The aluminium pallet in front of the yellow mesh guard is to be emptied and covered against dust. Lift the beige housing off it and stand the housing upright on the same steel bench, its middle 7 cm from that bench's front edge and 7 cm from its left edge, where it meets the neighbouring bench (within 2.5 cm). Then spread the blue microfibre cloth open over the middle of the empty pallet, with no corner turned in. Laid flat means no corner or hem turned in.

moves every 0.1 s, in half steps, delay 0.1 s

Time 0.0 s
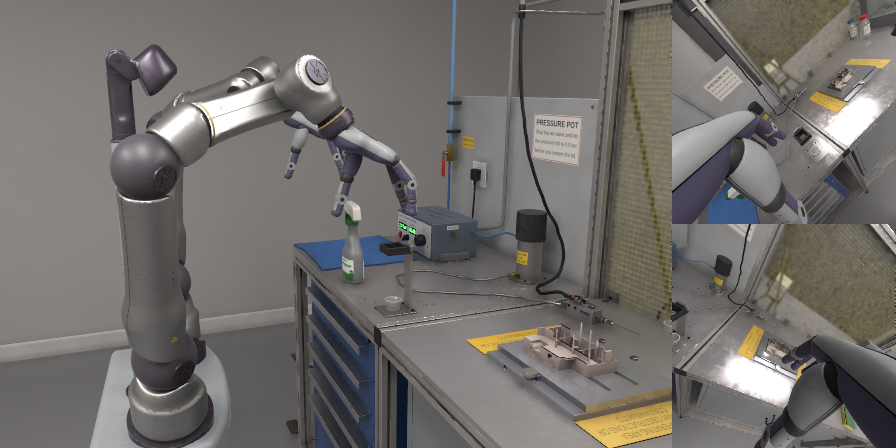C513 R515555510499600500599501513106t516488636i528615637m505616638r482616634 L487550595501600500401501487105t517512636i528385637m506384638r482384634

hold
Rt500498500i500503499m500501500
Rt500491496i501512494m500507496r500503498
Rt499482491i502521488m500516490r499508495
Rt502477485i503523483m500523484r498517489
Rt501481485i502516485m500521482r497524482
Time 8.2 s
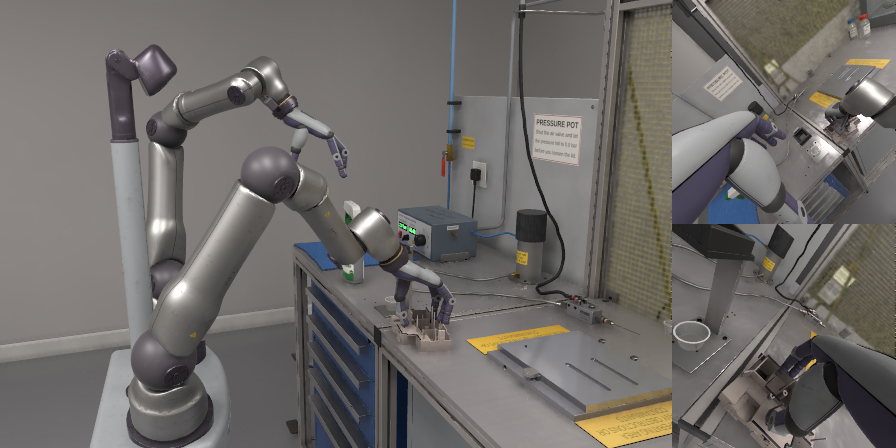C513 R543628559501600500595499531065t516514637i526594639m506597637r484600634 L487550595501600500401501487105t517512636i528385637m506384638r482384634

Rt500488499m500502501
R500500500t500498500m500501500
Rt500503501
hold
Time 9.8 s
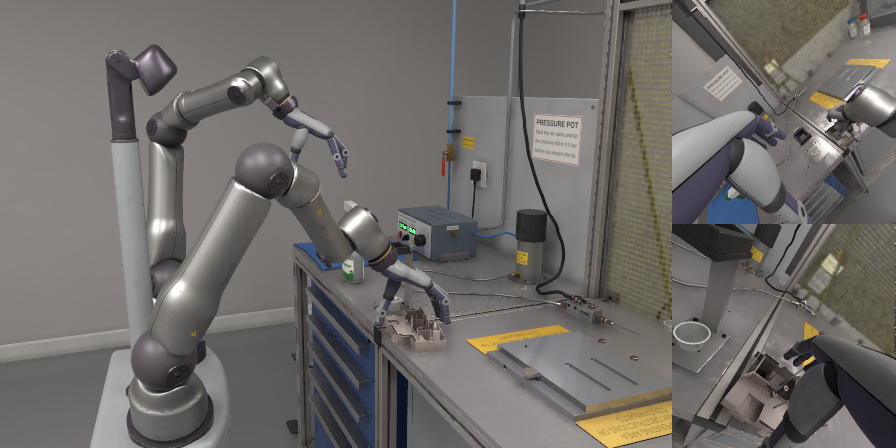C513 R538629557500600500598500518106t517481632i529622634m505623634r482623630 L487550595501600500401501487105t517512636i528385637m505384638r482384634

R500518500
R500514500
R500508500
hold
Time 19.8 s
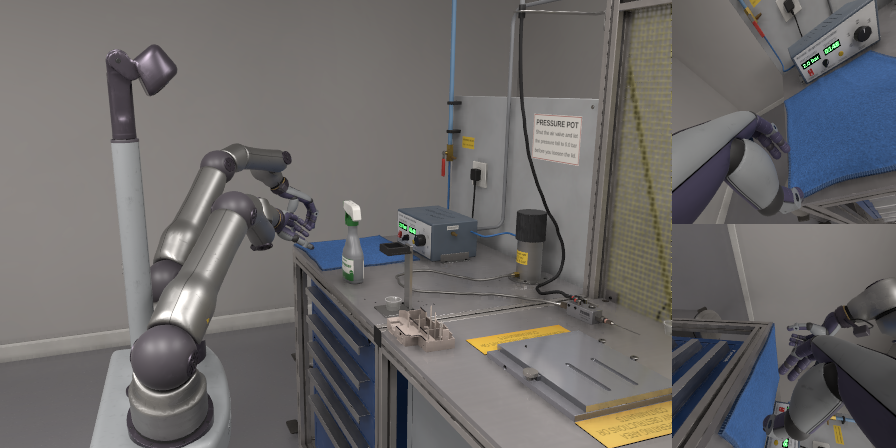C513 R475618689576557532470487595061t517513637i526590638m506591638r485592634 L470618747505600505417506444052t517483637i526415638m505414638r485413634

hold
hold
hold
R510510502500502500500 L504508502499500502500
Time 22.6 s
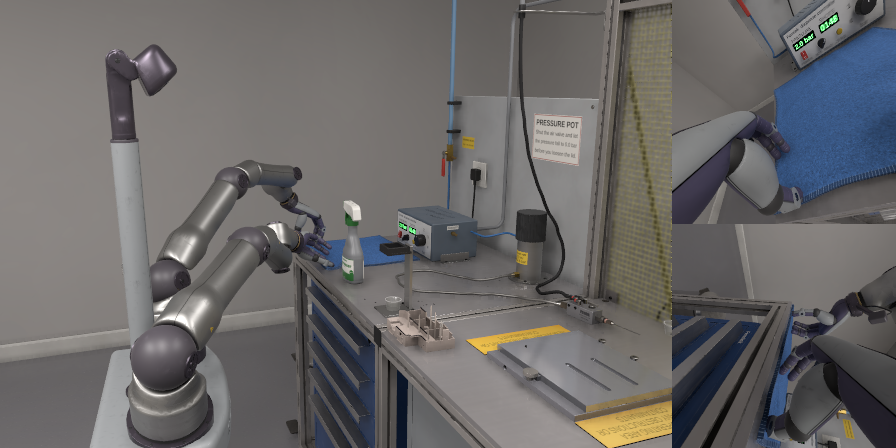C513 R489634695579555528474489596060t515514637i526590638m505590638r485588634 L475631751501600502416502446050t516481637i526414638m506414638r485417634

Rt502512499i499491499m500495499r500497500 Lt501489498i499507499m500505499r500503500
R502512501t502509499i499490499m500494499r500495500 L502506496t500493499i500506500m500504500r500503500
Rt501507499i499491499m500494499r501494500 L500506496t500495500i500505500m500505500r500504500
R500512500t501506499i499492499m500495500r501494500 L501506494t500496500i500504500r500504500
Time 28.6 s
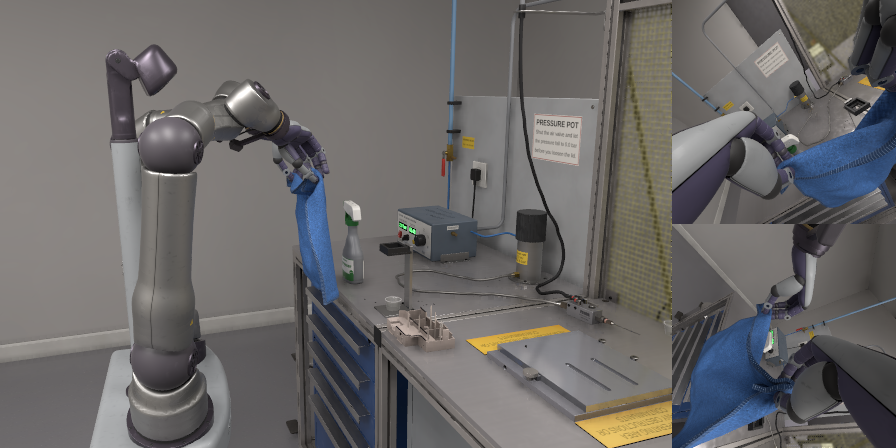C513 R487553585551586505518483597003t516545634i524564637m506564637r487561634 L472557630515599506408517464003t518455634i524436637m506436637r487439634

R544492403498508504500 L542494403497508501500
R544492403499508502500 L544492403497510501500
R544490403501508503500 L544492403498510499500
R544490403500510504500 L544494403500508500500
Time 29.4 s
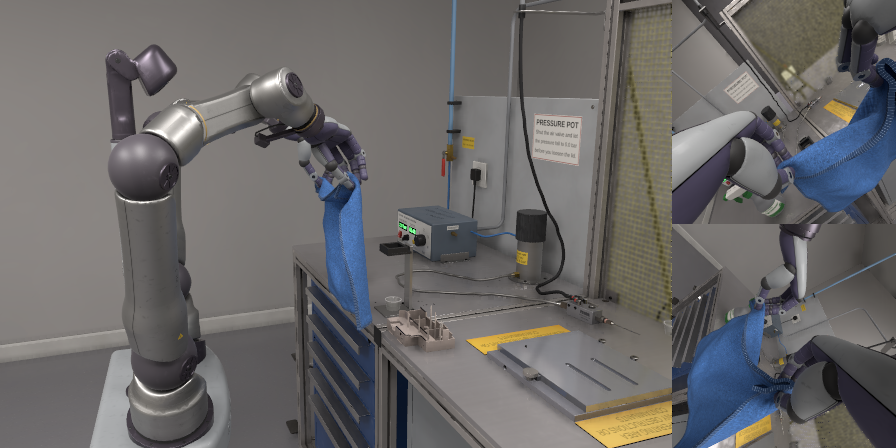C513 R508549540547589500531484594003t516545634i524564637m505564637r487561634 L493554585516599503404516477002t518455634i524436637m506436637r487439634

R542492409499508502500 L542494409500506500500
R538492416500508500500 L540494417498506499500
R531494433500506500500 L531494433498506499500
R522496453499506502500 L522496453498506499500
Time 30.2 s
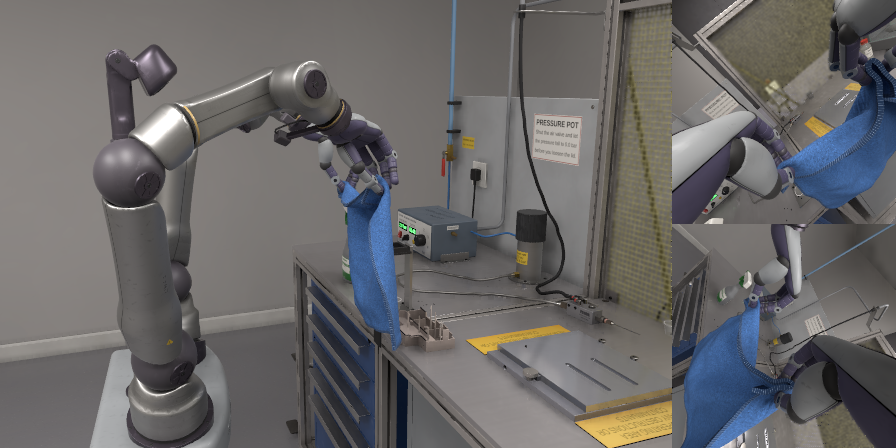C513 R518547518545589498538483591003t516544634i524564637m506564637r487561634 L504552563516599501403516484002t518455634i524436637m506436637r487439634

hold
L500500500
hold
hold
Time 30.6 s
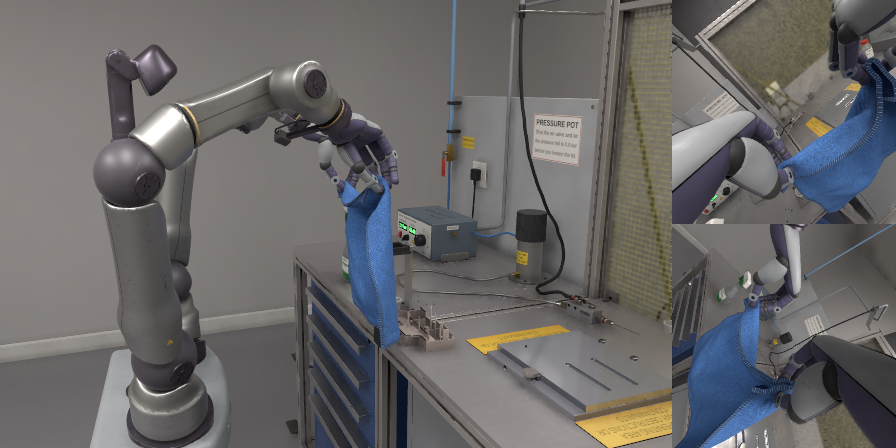C513 R518547518545589498538484591003t516544634i524564637m506564637r487561634 L504552563517599502403517484002t518455634i524436637m506436637r487439634

hold
hold
hold
hold
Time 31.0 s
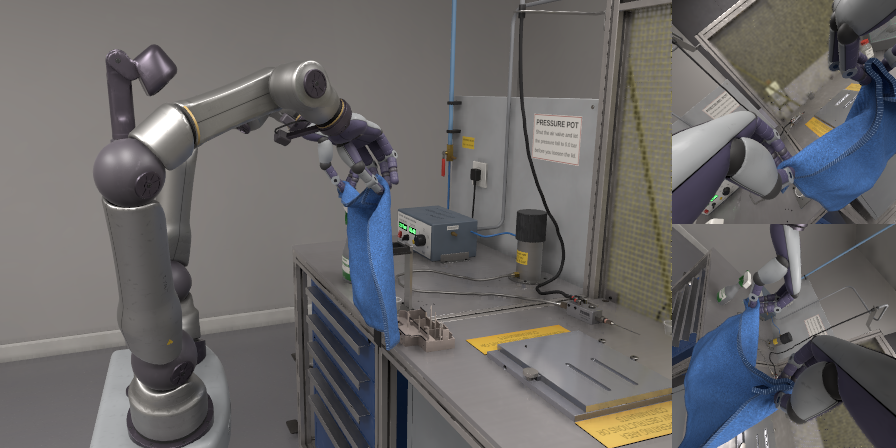C513 R518547518545589498538484591003t516544634i524564637m505564637r487561634 L504552563517599502403517484002t518455634i524436637m505436637r487439634

hold
hold
hold
hold
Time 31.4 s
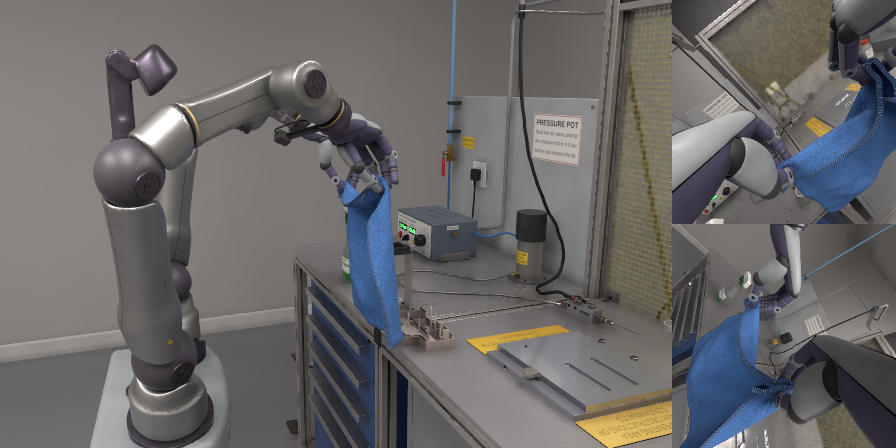C513 R518547518545589498538484591003t516544634i524564637m506564637r487561634 L504552563517599502403517484002t518455634i524436637m506436637r487439634

hold
hold
hold
hold
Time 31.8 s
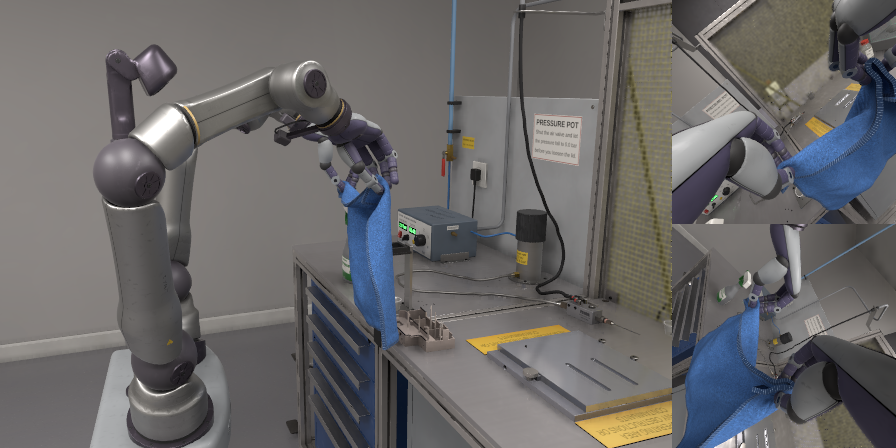C513 R518547518545589498538484591003t516544634i524564637m506564637r487561634 L504552563517599502403517484002t518455634i524436637m506436637r487439634

hold
hold
hold
hold
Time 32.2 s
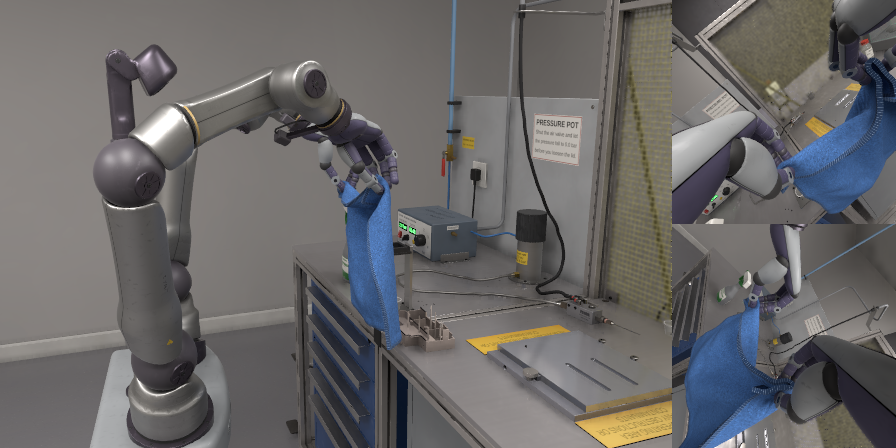C513 R518547518545589498538484591003t516544634i524564637m506564637r487561634 L504552563517599502403517484002t518455634i524436637m505436637r487439634

hold
hold
hold
hold
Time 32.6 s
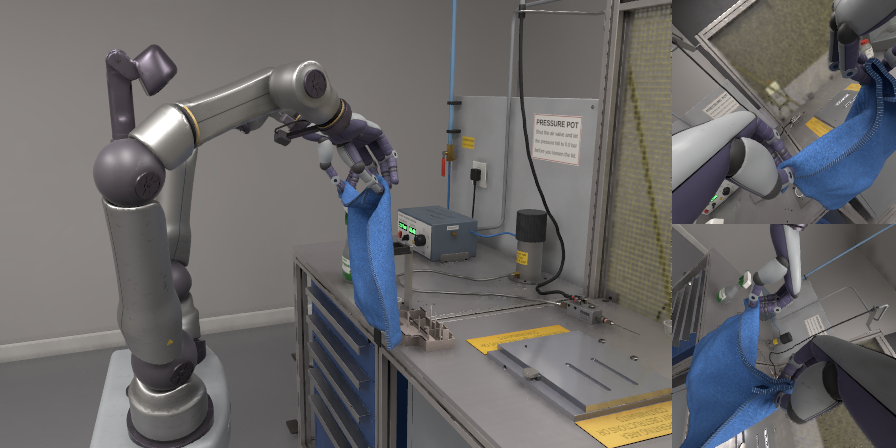C513 R518547518545589498538484591003t516544634i524564637m506564637r487561634 L504552563517599502403517484002t518455634i524436637m506436637r487439634

hold
hold
hold
hold
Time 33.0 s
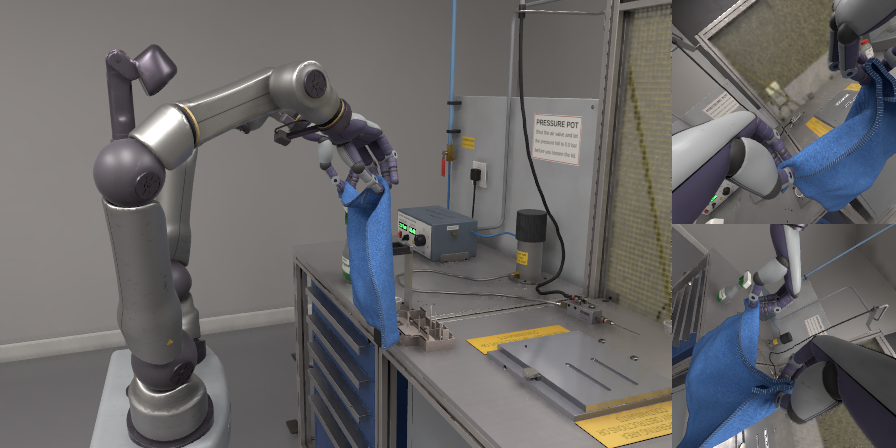C513 R518547518545589498538484591003t516544634i524564637m505564637r487561634 L504552563517599502403517484002t518455634i524436637m505436637r487439634

hold
hold
hold
hold
hold
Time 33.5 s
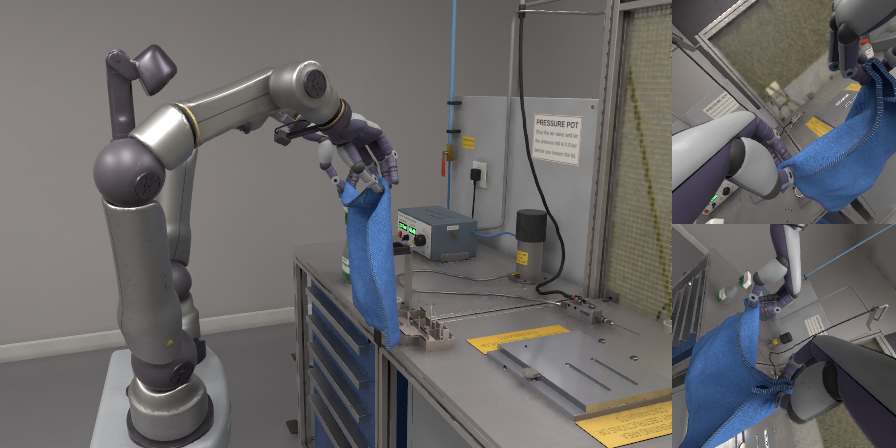C513 R518547518545589498538484591003t516544634i524564637m505564637r487561634 L504552563517599502403517484002t518455634i524436637m506436637r487439634

hold
R510500482 L510500482
R523500462499502497500 L523500462500502500500
R536502442 L536502442500504500500
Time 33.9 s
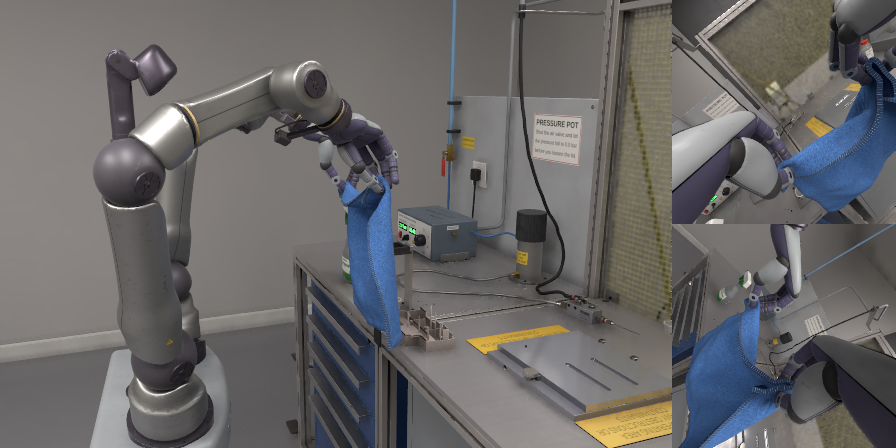C513 R519547517545589497538484591003t516544634i524564637m506564637r487561634 L504552562517599502403517484002t518455634i524436637m505436637r487439634

R544500428497500497500 L545502430500504500500
R552500416498500495500 L552502416501504498500
R553500414498502495500 L553502412502504496500
R555500413498502495500 L556502415501506494500
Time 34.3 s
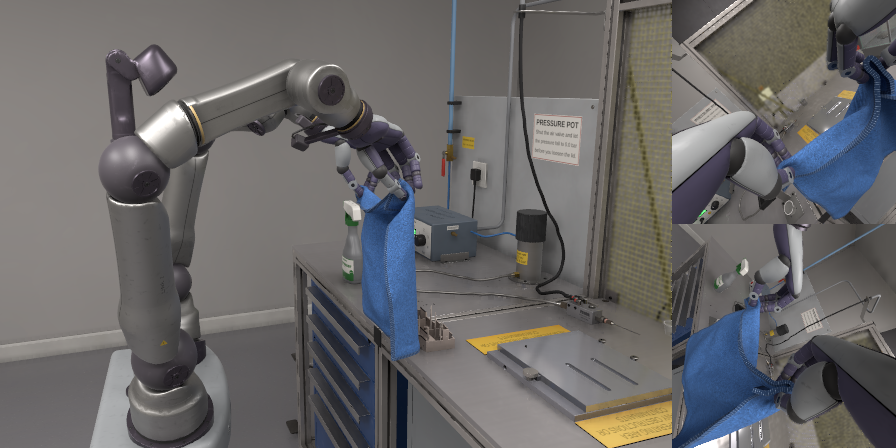C513 R530547500548588497538483591003t516544634i524564637m505564637r487561634 L515552544517599502402517487002t518455634i524436637m505436637r487439634

R560500417498502495500 L562502418499506493500
R569500425497502492500 L569502425498506490500
R577502437497502492500 L575504437499506487500
R588502453498504490500 L586504457499506482500
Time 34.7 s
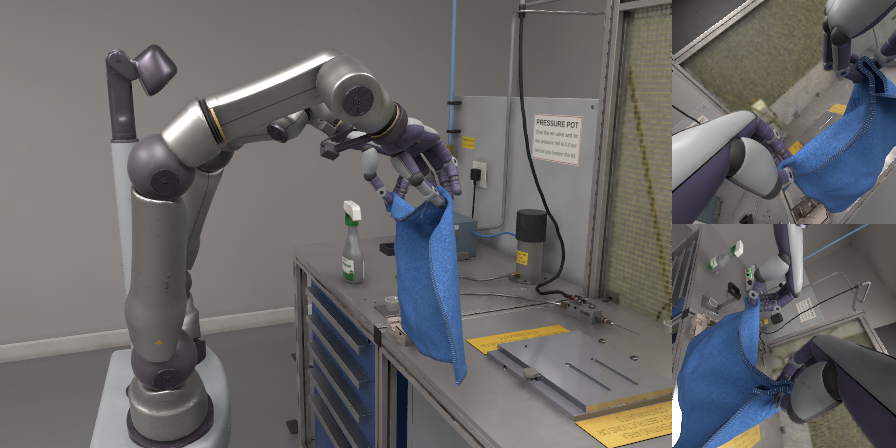C513 R545547483552585495538482591003t516544634i524564637m506564637r487561634 L530553527523597501403523491002t518455634i524436637m506436637r487439634

R593502471498504488500 L593504471498506480500
R597502492499506487500 L597502492497506477500
R601504504500508485500 L600504506495506476500
R599502519500508480500 L597502522496506474500
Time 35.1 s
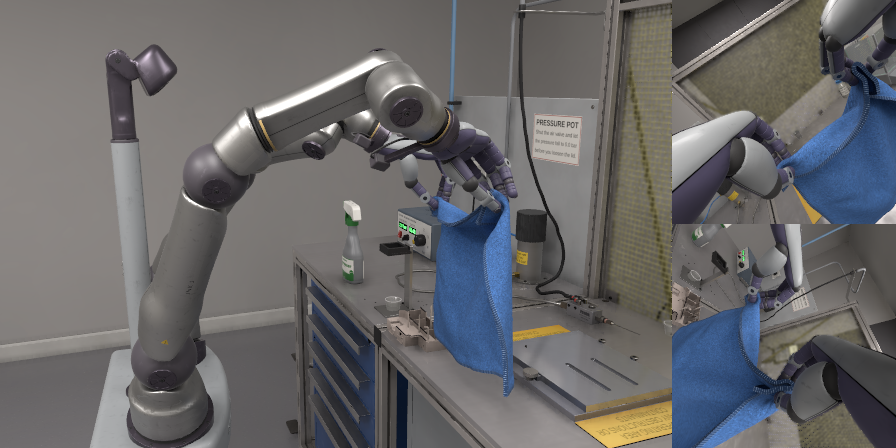C513 R566548478559580493539479590003t516544634i524564637m506564637r487561634 L551554523537593499407537495002t518455634i524436637m505436637r487439634

R598502525499510478500 L597504527497506472500
R598502531500512476500 L598502531496508470500
R597504533500514476500 L598504531496508470500
R593502532498516475500 L595504532496506468500
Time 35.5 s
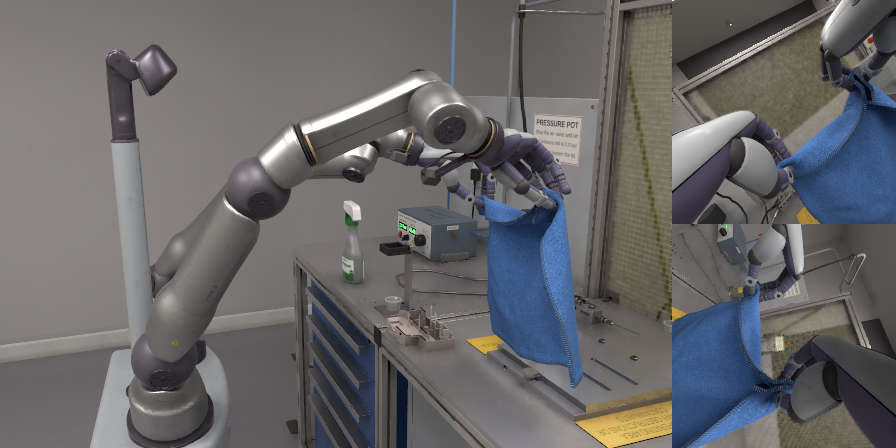C513 R585548482569572489542473587003t516544634i524564637m505564637r487561634 L570554528553585495415553499002t518455634i524436637m505436637r487439634

R589504530498514475500 L589506530495506467500
R575514533501512478500 L574516530495506476500
R558528532499508487500 L558530527497504486500t500495499
R526542525499498497500 L529542523500500500500
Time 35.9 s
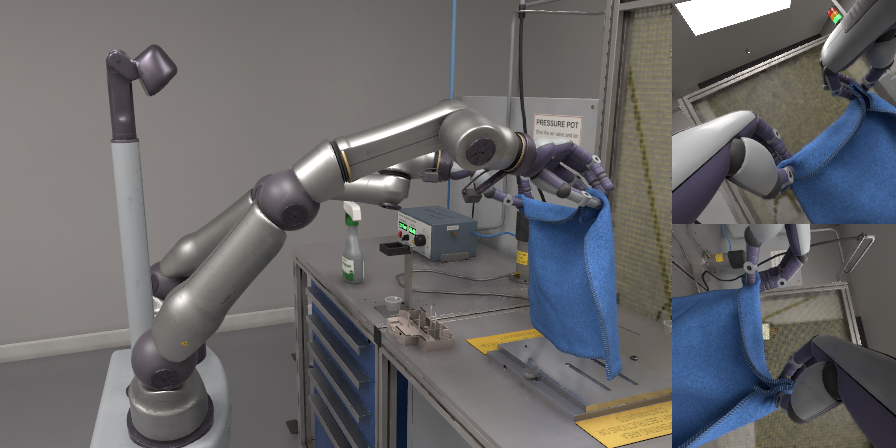C513 R606551490578559480546466582003t515544634i524563637m505565637r487561634 L591556535569571491428570501002t518455634i524436637m506436637r487439634

R499556522500490509500 L501558522504496515500
R471562511501486518500 L473560512508496523500m500502499
R455570509499484522500 L457568508507494529500
R444570500498484521500 L447568501506494531500t500495498
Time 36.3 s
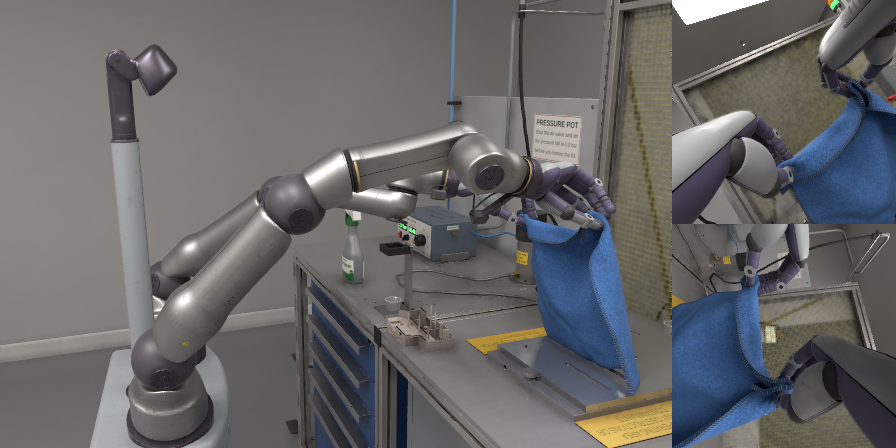C513 R604564494574565486542470586003t516544634i524563637m505565637r487561634 L589569539561579495421561501002t518454635i524435637m505436637r487439634

R444572498498486519500 L444570498505496528500
R445574491497490518500 L447574492504496526500
R445574487495492517500 L448574489504496526500
R445574481493492517500 L451574483502496525500m500502499
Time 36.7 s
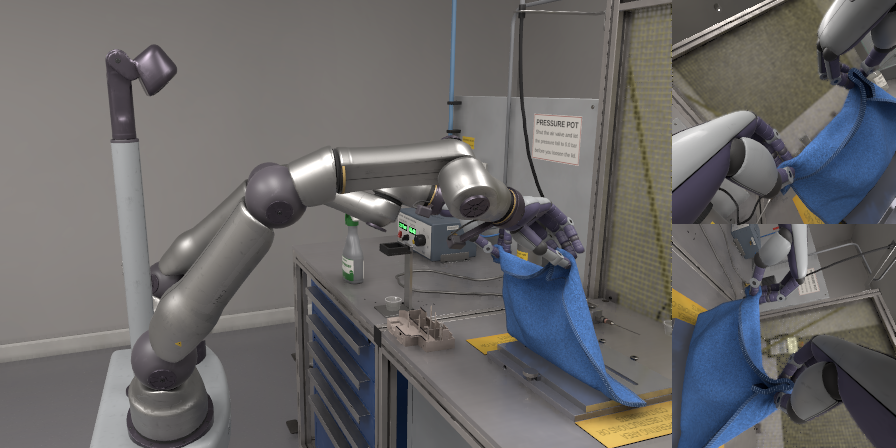C513 R592580493566574490538478590003t516544634i524564637m506564637r487561634 L577586538544590499410544500002t518455635i524436637m506436637r487439634

R443570480493492517500t502506498 L450572480500496524500
R443568475490492518500 L451570477500496524500i500506499
R442564473488492519500 L448564473501494522500
R442562468484492521500 L450562470501492522500
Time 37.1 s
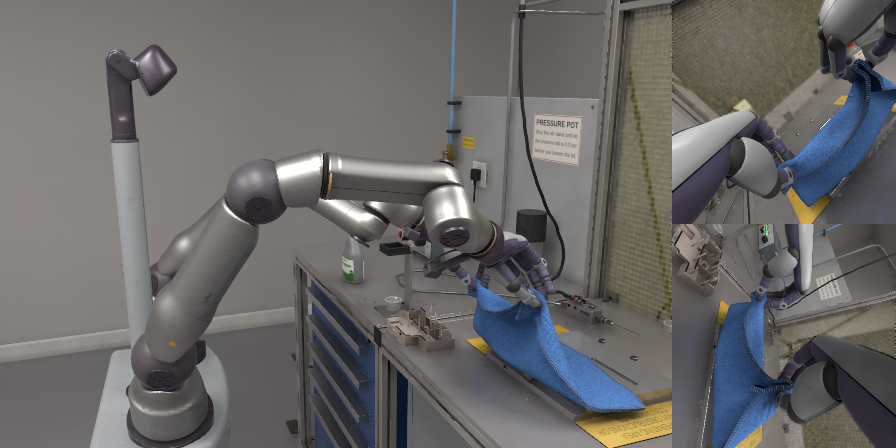C513 R580593488559580490535486593003t516544634i524564637m505564637r487561634 L567599534529596500404529498002t518455635i524436637m505436637r487439634

R442556468482492521500 L450558470499492522500t500493498r500501500
R441554466482492521500 L449556467499492522500
R439550465482492521500 L445552465498492519500
R441548466482494521500 L445548465499492517500i500506498m500502499
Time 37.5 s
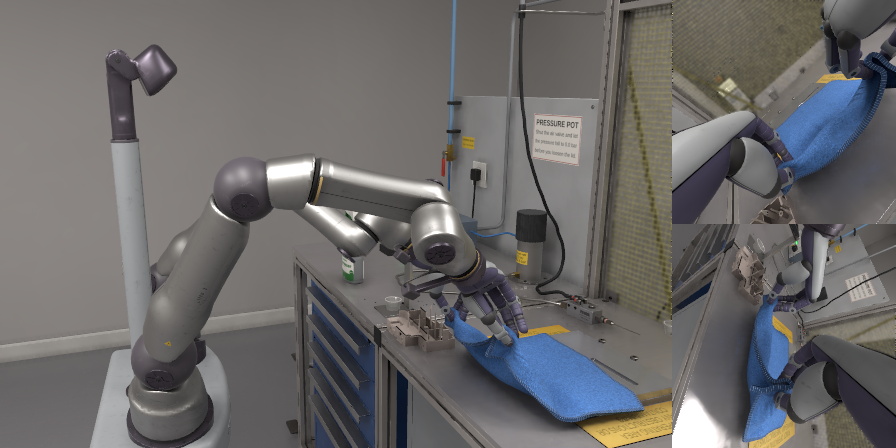C513 R567606481548586483530503595003t517544635i524563637m506564637r487561634 L556613527514599501401514492002t517456635i524437637m505437637r487440634

R444542469483494519500 L450542470500492515500
R456530475486494518500 L461532474499492513500
R472520484487496516500 L475520483498492510500
R488510493492498509500 L488510493
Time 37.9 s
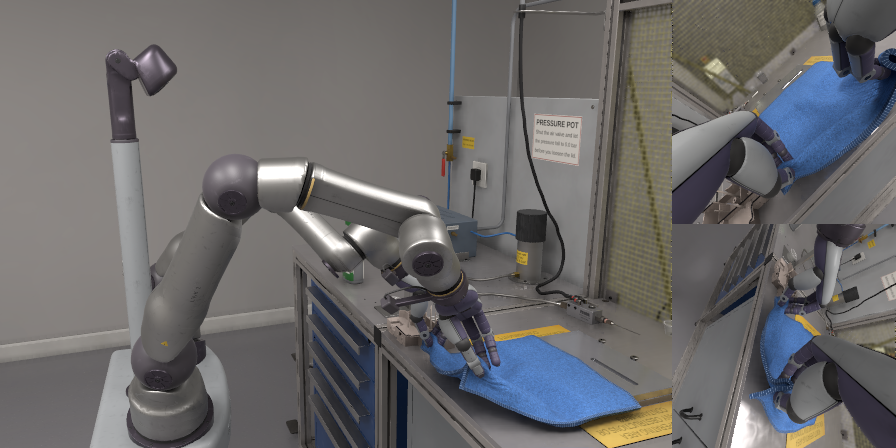C513 R554616473536589473522520595003t517544635i524563637m505564637r487561634 L544622520502600500401502485002t517456635i523437637m506437637r487440634

R496504498 L497504497
hold
L500500500
hold
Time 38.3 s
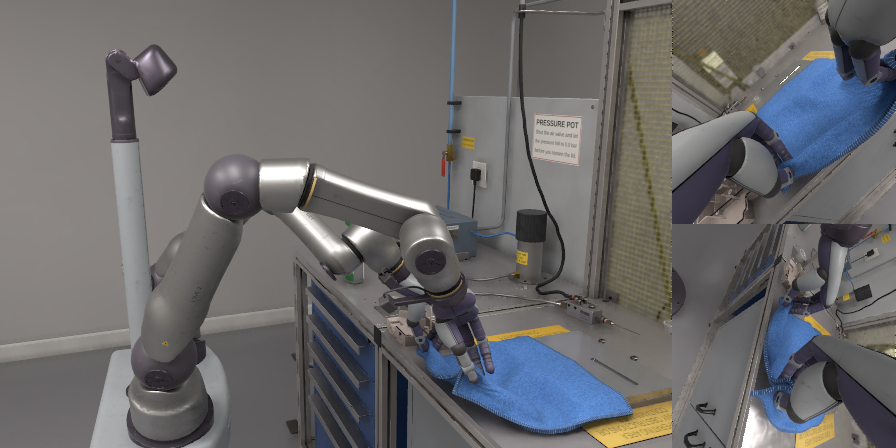C513 R553617472533590471521523595003t517544635i524563637m505564637r487561634 L543623519500600500401500484002t517456635i523437637m506437637r487440634

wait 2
R500500496i500496499
R500502491t500497501i500504501m500506501r499508501
R501502487t499480503i502518502m500514502r498521501
R503502488t499468502i503527501m500527501r498524500
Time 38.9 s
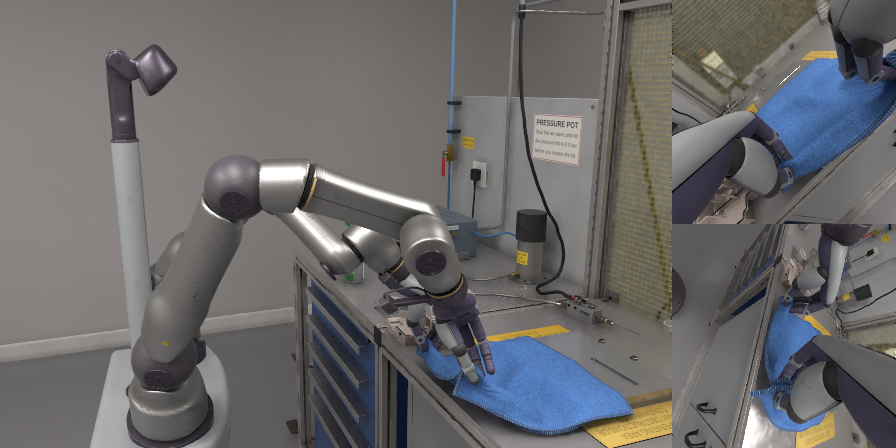C513 R553617471533590471521523595004t517544635i524564637m506565637r487563634 L543623519500600500401500484002t517456635i523437637m506437637r487440634

R502502490t500471501i502523500r498523499
R500504489m500515499
R501504487r499507499
R501500487
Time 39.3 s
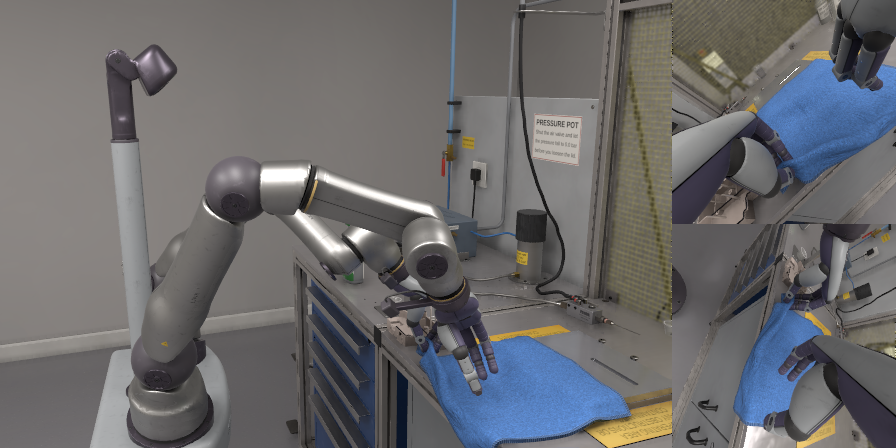C513 R553618469533590471521523595064t517512637i526592638m505592638r485592634 L543623519500600500401500484002t517456635i523437637m505437637r487440634

R498484488502502501500t500499500r500501500 L500500500494502499500
R496464489502506501500 L501500503487506499500
R495446487503510503500 L500500504483508499500
R496438485505514504500 L498500504481508498500
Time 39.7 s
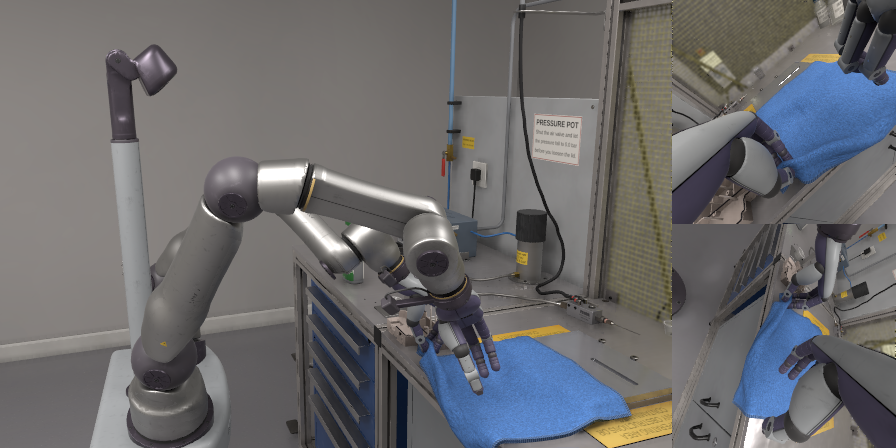C513 R553613466532590471524522595066t517510637i526592638m506593638r484593634 L543623519501600494401500486002t517456635i523437637m505437636r487440634

R505450489508516506500 L500500504481510498500
R514470497510520507500 L501498503481510498500
R521486502510524507500 L501500503482508501500m500502500
R520490504510524507500 L498500504482508501500
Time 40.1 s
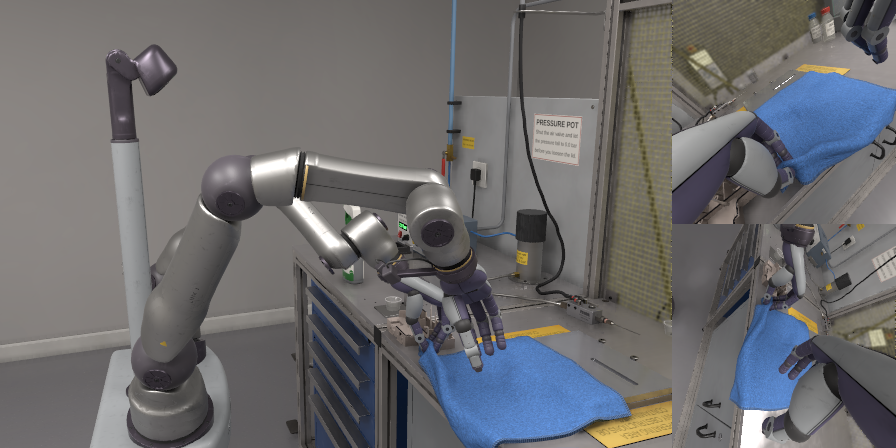C513 R554603464524593473536517592066t517510637i526592638m505593638r484593634 L543623519501598480400500494002t517456635i523437637m506437636r487440634

R522494505513524506500 L500502504484508502500
R520494504513524506500 L501500503486508503500t500492497m500502499r500501500
R518494503511524505500 L502500501486506503500
R515496505511522505500 L503500503488506502500
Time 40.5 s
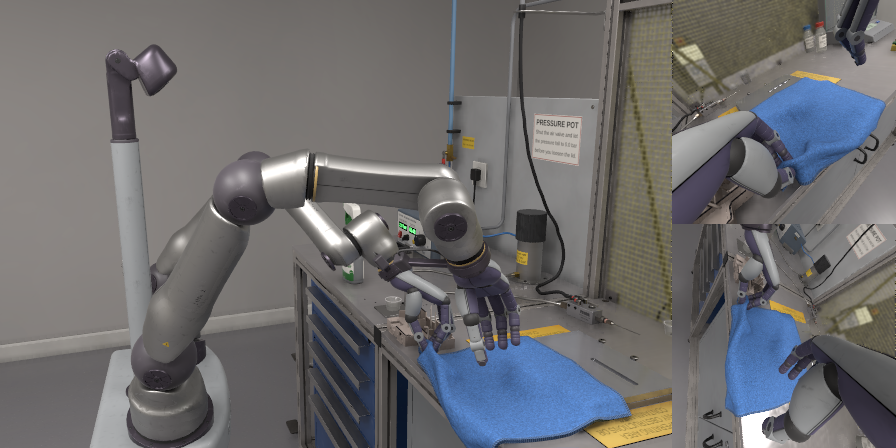C513 R558602466514597478552512585066t517510637i526592638m506593638r484593634 L543623519498595469400498500002t517456635i523437637m505438637r487440634

R512496503510520502500 L501500503492506503500
R509498500510518502500 L502500501494504504500
hold
L500502500497500501500
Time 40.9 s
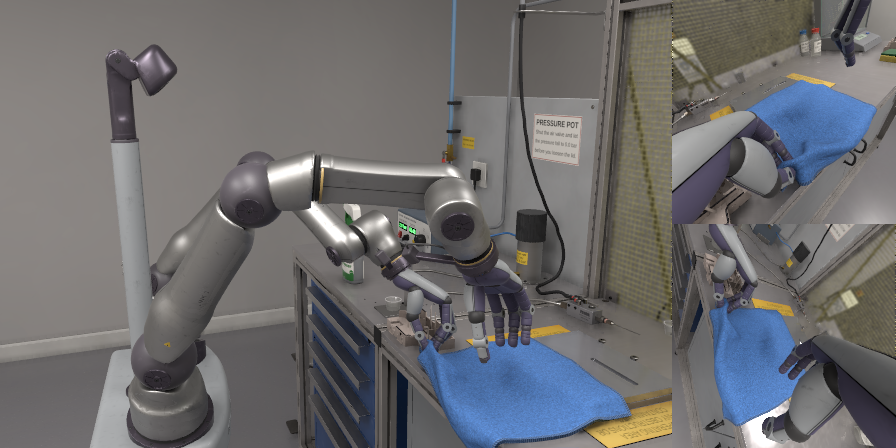C513 R560601466509598483563507578066t517510637i526592638m505593638r484593634 L543623519495593463400496503002t518456635i523437637m506438636r487441634

R499500502500500500500
L500500500500500500500
R500500500
hold
Ri500501500
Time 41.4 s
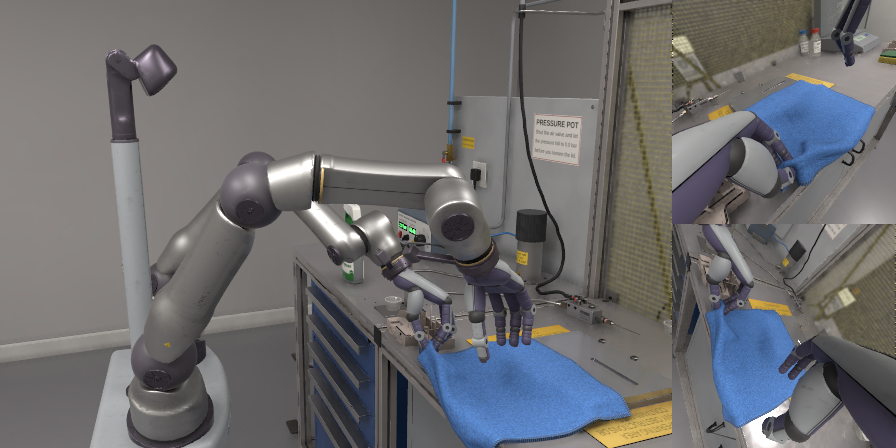C513 R560601467509598484563507577066t517510637i526592638m505593638r484593634 L543623519495593463400496503002t518456635i523437637m506438636r487441634

Rt517507501i501512499m500504501r500501500
Rt547533493i503532493m500522502r499513500
Rt559560475i505551480m500553492r497532496
Rt541578456i505548474m500563480r495555481
Rt502575450m500548477r495548478
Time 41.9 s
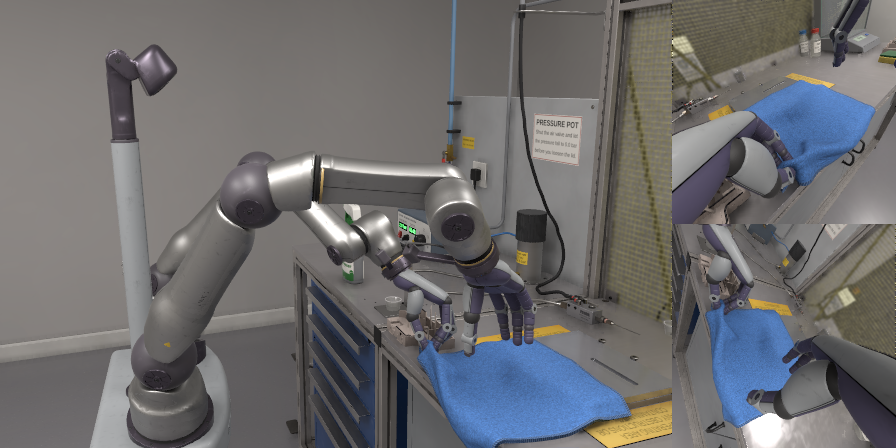C513 R560601467509598484563507577064t573551624i530633626m505630637r482615633 L543623519495593463400496503002t518456635i523437637m506438636r487441634

Rt483549467m500526480r497532479
Rt481524484i501506494r498514487
Rt490506498i501504496m500506493r499507493
R501502503t495502500i500504496
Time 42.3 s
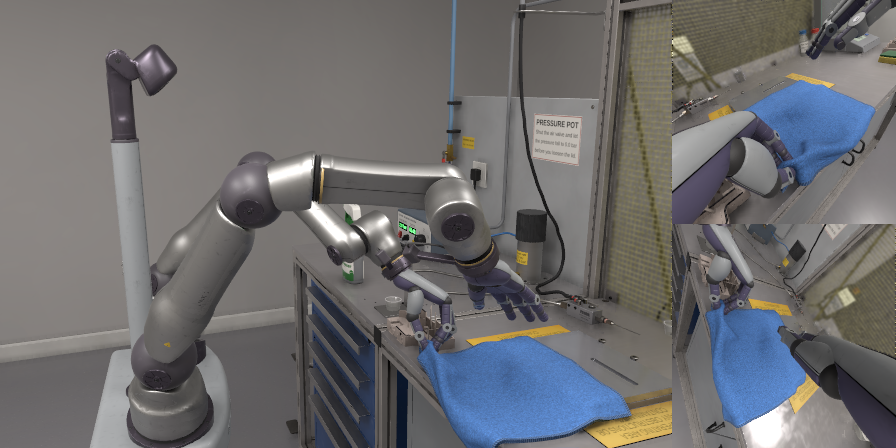C513 R560601467509598484563507577032t564613582i533655609m506668613r478658608 L543623519495593463400496503002t518456635i523437637m506438636r487441634

R503508514501506503500i500503497
R503516528499514506500
R505526544500524509500
R508534556502530512500
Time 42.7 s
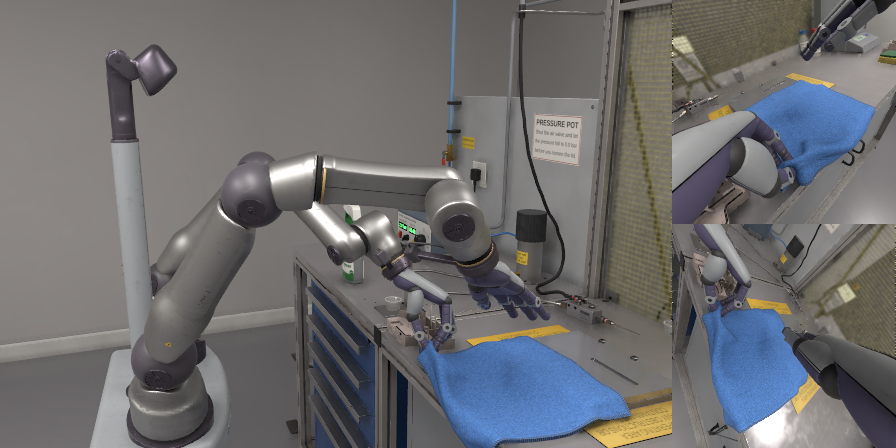C513 R561604471505598483569509572034t561614582i533658606m505670611r478660606 L543623519495593463400496503002t518456635i523437637m506438636r487441634

R510538563501532513500
R509540565503534514500
R509546565504534515500
R508550562505534513500
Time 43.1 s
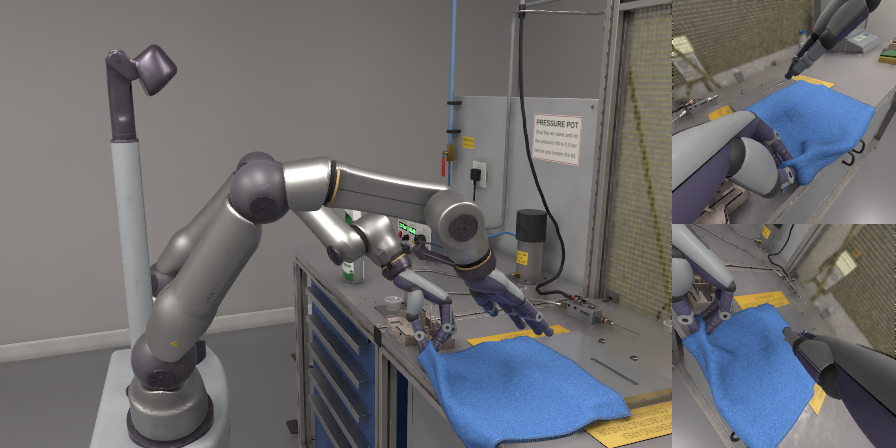C513 R562613484490598485583517553034t561614582i533658606m506670611r478660606 L543623519495593463400496503002t518456635i523437637m505438636r487441634

R507558553504530511500
R507562544503524508500 Lt500492498
R505556533504518506500 Lt500502500i500497500m500493501r499491501
R504542526503514503500 Lt499521502i502481501m500482502r498479502
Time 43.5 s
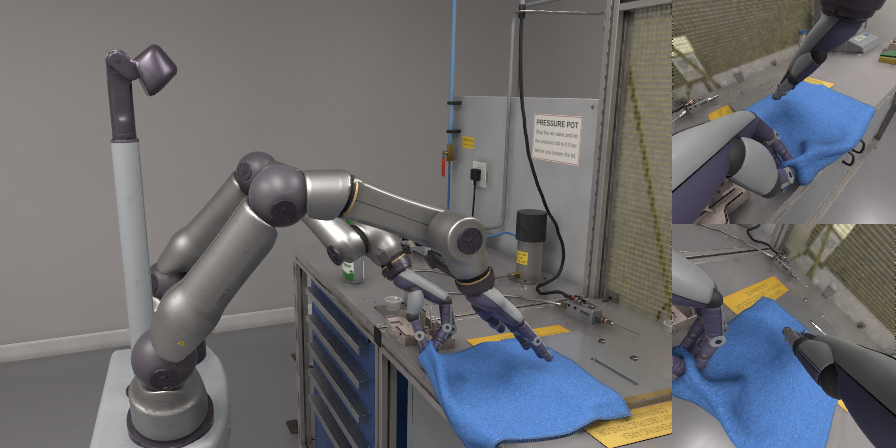C513 R563624494480597490590523536034t561614582i533658606m505670611r478660606 L543623519495593463400496503002t518456635i523437637m506438636r487441634

R511522516 Lt499534502i502474501m500476502r497468500
R519510511 L497500501t499532501m500475500r498477499
R532508512502500501500m500497504 L485492504i501485499m500485499
R543510516503500499500 L470484509m500492499r499493499
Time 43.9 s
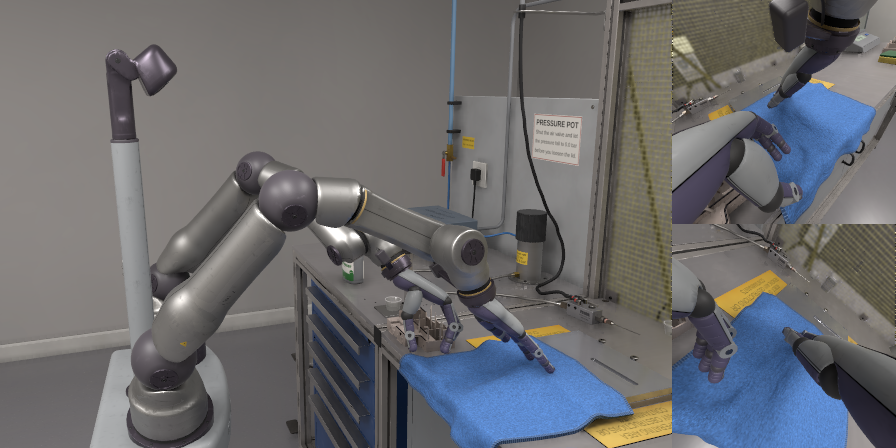C513 R566629499479598493593522531035t561614582i533658606m505672608r478660606 L543623519495593463400496503060t516488637i526412638m506410638r485410634

R549512519502500496500m500496505 L457474514
R550512520502500496500m500496505 L447470516
R550512521502500496500 L440466518r500499500
R550514521502500496500m500496505 L439466520
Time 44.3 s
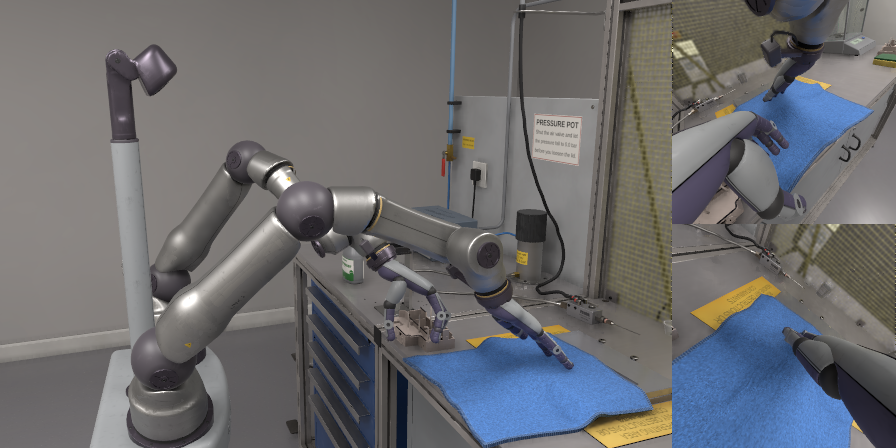C513 R576630503483598495594517530034t561614582i533658606m505671609r478660606 L534618522495593463400496503069t516492637i526406638m505406638r484405634

R550514520500502496500m500496505 L439462526
R549514519500502496500 L440462533
R550514521502502496500 L441460542
R550516521502504496500m500496505 L443462547
